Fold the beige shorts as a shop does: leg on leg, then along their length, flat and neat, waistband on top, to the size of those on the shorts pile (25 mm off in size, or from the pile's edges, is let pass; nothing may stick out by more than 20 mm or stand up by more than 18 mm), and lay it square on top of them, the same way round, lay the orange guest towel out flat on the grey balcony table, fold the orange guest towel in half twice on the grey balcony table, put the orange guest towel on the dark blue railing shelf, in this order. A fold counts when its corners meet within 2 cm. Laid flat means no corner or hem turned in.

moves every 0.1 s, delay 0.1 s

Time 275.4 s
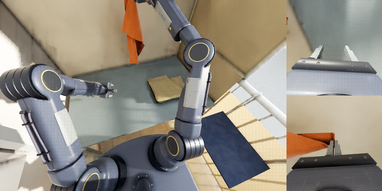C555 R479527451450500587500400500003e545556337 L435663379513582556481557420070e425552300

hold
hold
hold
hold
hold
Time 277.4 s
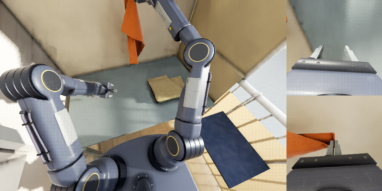C555 R479527451450500587500400500003e545556337 L435663379513582556481557420070e425552300

hold
hold
hold
hold
hold
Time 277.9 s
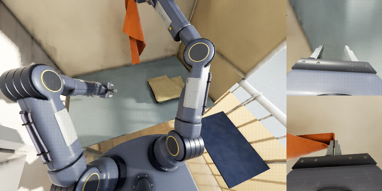C555 R479527451450500587500400500003e545556337 L435663379513582556481557420070e425552300

hold
hold
hold
hold
hold
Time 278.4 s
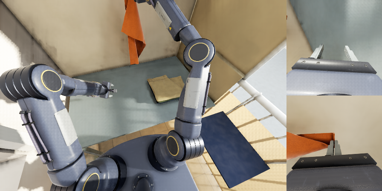C555 R479527451450500587500400500003e545556337 L435663379513582556481557420070e425552300

hold
R500500496 L500497497500499498500
R499501493500499500500 L499494496501499497500
R499501489500497500500 L499492494502498495500
R498503486499496499500 L498489492502497492500
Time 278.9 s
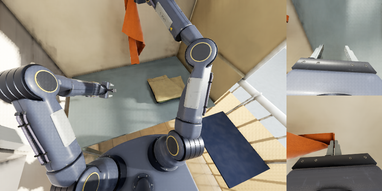C555 R479528449449501586500400500003e546555336 L435662378515581557484559421070e423551299

R498504483499496499500 L498485491502496490500
R498505480499495499500 L498482489502496488500
R498505479499495499500 L499481489503496487500
R497506479499495499500 L499481489503495487500
R497506479499494499500 L498481490503495487500
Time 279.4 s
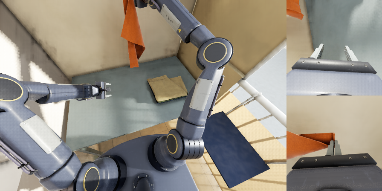C555 R478530441443503582498400502003e554553331 L434654374525575561501563422070e407550289

R498506480499494499500 L500480491503496487500
R498505481499495499500 L501481492502496488500e489497483
R498505481499495499500 L501481492502495488500e491497484
R499505481499494499500 L501481492503495487500e490498485
R499506481499494499500 L500481493503495487500e492498486
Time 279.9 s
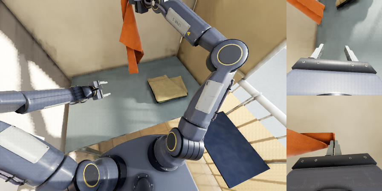C555 R477534430435506575496400505003e562552328 L434643369537564568525563427070e397549278

R498506481499495499500 L502481494503495487500
R498505482499495499500 L502481495503496488500
R498505482499495499500 L503481495501497487500
R499506482499495499500 L503481495499498487500
R499506482500495499500 L504481494498499487500
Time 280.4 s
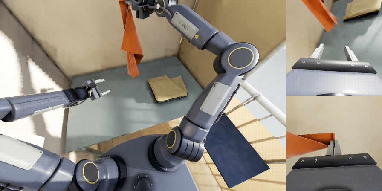C555 R476538420428509569493400506003e569553325 L435632367545551573546557432070e394547271

R499506482500495499500 L504481494498499487500
R499505483499495499500 L504481495498499487500
R499505483499495498500 L503481496498499486500
R499506483499494498500 L504481496498498486500
R499506483499494499500e510513506 L504481496498498487500
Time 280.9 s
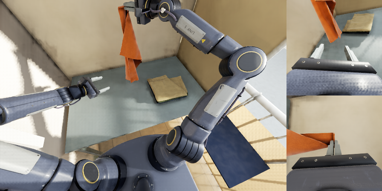C555 R475541411422512561490401507003e575555323 L436622365556541572560540431070e396544266

R499506484500495499500e510514507 L505480497498499487500
R499506484500495499500e509511504 L505480497498499487500
R499505483499495499500e508508502 L505481497498499486500
R499505484499495499500 L505481497498499486500
R498506484499495498500 L505480498498499487500
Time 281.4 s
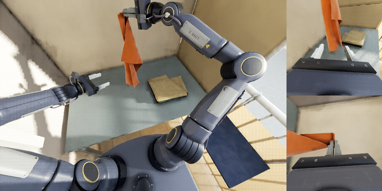C555 R474544404417514554488401507003e581560325 L439613363562531572569522431070e396543262

R499506485499495498500 L506481499498498487500
R499505486500496499500 L505484499498499489500
R500504489500497499500 L504486499498499491500
R500502491500497499500 L503489499499499493500
R500501494 L503493499500500495500
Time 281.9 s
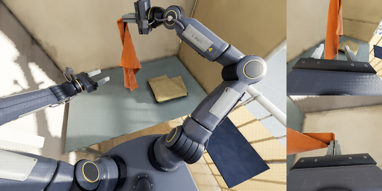C555 R474548397414517547485401508003e584563325 L441604363566520573573503432070e397542260

R500500497500499500500
hold
hold
R500499498
hold
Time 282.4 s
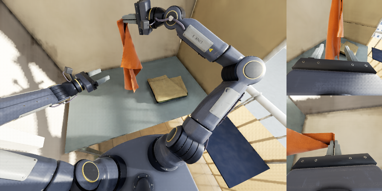C555 R474548396413517546485401508003e585564325 L442602363567517572574500432070e397542260

hold
hold
hold
hold
hold
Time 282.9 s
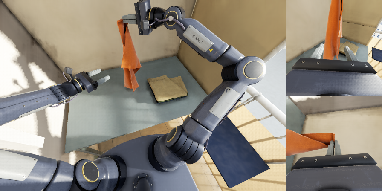C555 R474548396413517546485401508003e585564325 L442602363567517572574500432070e397542260

hold
hold
hold
hold
hold
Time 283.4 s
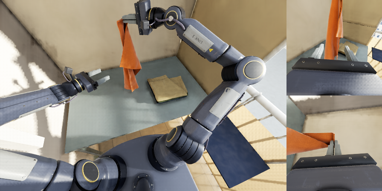C555 R474548396413517546485401508003e585564325 L442602363567517572574500432070e397542260

hold
hold
hold
hold
hold
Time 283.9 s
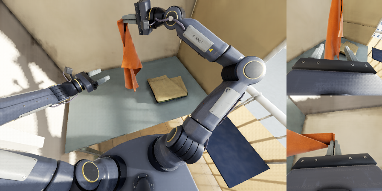C555 R474548396413517546485401508003e585564325 L442602363567517572574500432070e397542260

hold
hold
hold
hold
hold
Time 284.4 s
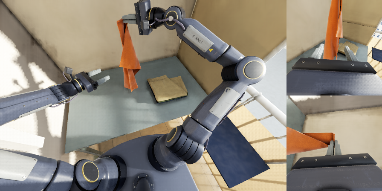C555 R474548396413517546485401508003e585564325 L442602363567517572574500432070e397542260

hold
hold
hold
hold
hold
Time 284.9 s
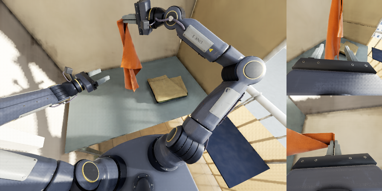C555 R474548396413517546485401508003e585564325 L442602363567517572574500432070e397542260

hold
hold
hold
hold
hold
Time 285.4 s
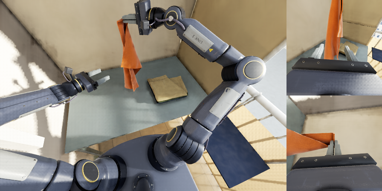C555 R474548396413517546485401508003e585564325 L442602363567517572574500432070e397542260

hold
hold
hold
hold
hold
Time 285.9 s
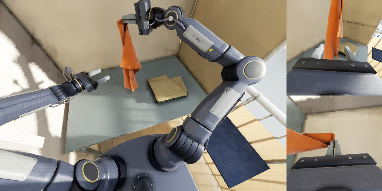C555 R474548396413517546485401508003e585564325 L442602363567517572574500432070e397542260

hold
hold
hold
hold
hold
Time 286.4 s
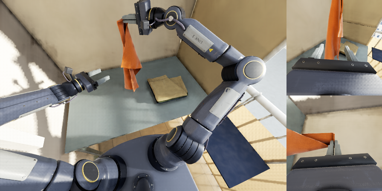C555 R474548396413517546485401508003e585564325 L442602363567517572574500432070e397542260

hold
hold
hold
hold
hold
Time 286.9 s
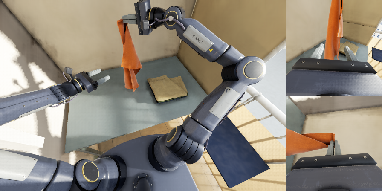C555 R474548396413517546485401508003e585564325 L442602363567517572574500432070e397542260

hold
hold
hold
hold
hold
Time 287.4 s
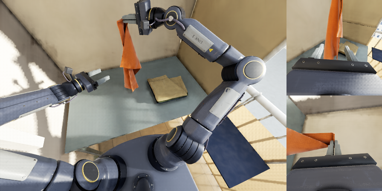C555 R474548396413517546485401508003e585564325 L442602363567517572574500432070e397542260

hold
hold
hold
hold
hold
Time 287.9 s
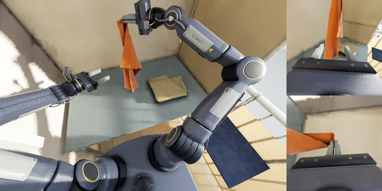C555 R474548396413517546485401508003e585564325 L442602363567517572574500432070e397542260

hold
hold
hold
hold
hold
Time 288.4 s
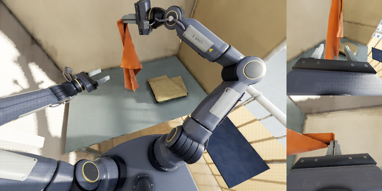C555 R474548396413517546485401508003e585564325 L442602363567517572574500432070e397542260

hold
hold
hold
hold
hold
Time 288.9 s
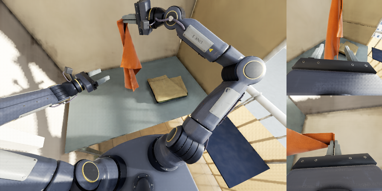C555 R474548396413517546485401508003e585564325 L442602363567517572574500432070e397542260

hold
hold
hold
hold
hold
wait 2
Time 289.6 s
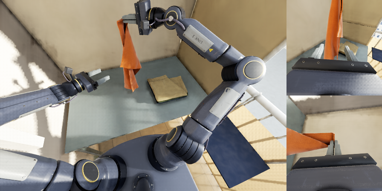C555 R474548396413517546485401508003e585564325 L442602363567517572574500432070e397542260

hold
hold
hold
hold
hold
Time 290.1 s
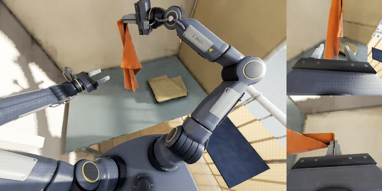C555 R474548396413517546485401508003e585564325 L442602363567517572574500432070e397542260

hold
hold
L503499500
L506498503500501500495
L510498506499502501500
L513498507499503501490
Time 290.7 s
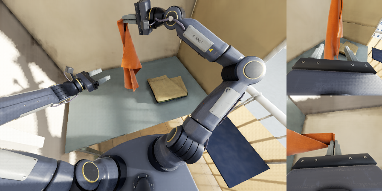C555 R474548396413517546485401508003e585564325 L443602364567517572573500432070e397542261

L516497510499505501500
L519498512499505501494
L521499513499505502500
L521499513499505502495
L520500513499505501500
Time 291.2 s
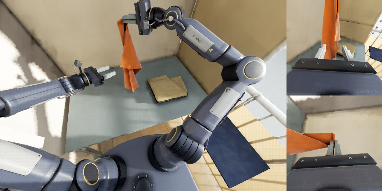C555 R474548396413517546485401508003e585564325 L452601371572521566567500426054e397544269

L519500513499504501495
L519502514499503501500
L519504513499502501497
L517505511
L513504509
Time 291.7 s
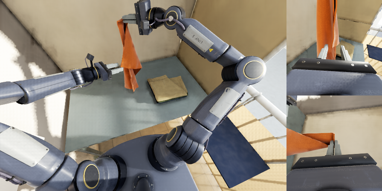C555 R474548396413517546485401508003e585564325 L463603379576524560562500421041e400548279

L509502505500501500500
L506501503
hold
L500500500
hold
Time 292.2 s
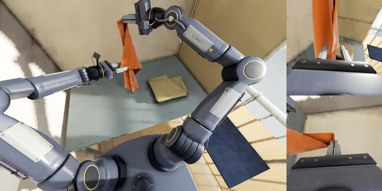C555 R474548396413517546485401508003e585564325 L468604382577524559561500421041e401550283

L500500499500500500484
hold
L500499498
hold
hold
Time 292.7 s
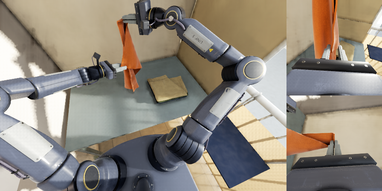C555 R474548396413517546485401508003e585564325 L468604382577524559561500421025e401550284

hold
L500499499500500500488
hold
hold
hold
L499499499500500500493
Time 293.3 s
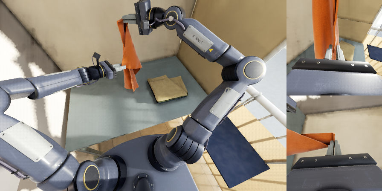C555 R474548396413517546485401508003e585564325 L468604382577524559561500421013e401550284

L499499499500500500493
hold
L500500498
hold
hold
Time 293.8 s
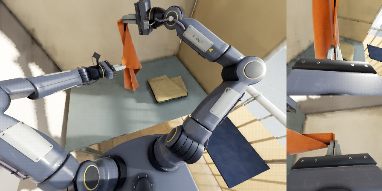C555 R474548396413517546485401508003e585564325 L468604382577525559561500421004e401550284

L500499499
hold
hold
hold
hold
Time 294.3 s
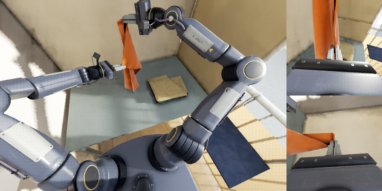C555 R474548396413517546485401508003e585564325 L468604382577525559561500421004e401550284

hold
hold
hold
hold
hold
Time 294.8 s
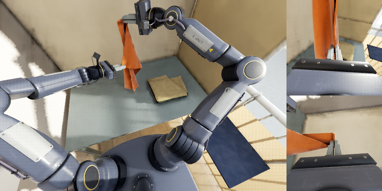C555 R474548396413517546485401508003e585564325 L468604382577525559561500421004e401550284

hold
hold
hold
hold
hold
hold
